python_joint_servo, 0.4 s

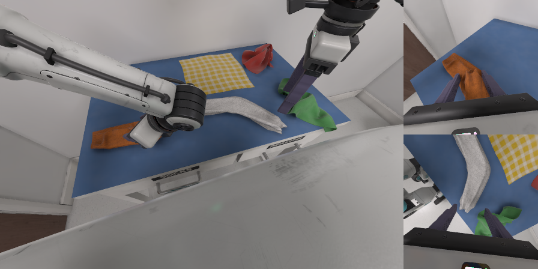R joints 110 79 -88 123 -74 105 2, 336 -344 862, 0 0 -100, 71 -71 0, 84. L joints 114 -4 -116 111 84 -100 -25, 425 89 793, 51 53 -67, 72 -69 0, 66. Torso joints 183. Base. Head -19 58. Camera 135 -22 1137, 50 -17 -85, -32 -95 0
right.servo_j([1.914, 1.376, -1.534, 2.152, -1.300, 1.840, 0.027])
right.gripper.move(0.084)
left.servo_j([1.984, -0.061, -2.024, 1.930, 1.457, -1.752, -0.441])
left.gripper.move(0.066)
torso.move(0.183)
base.move(0.000, 0.000, 0.000)
head.move(-0.327, 1.014)

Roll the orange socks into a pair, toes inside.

left.gripper.move(0.060)
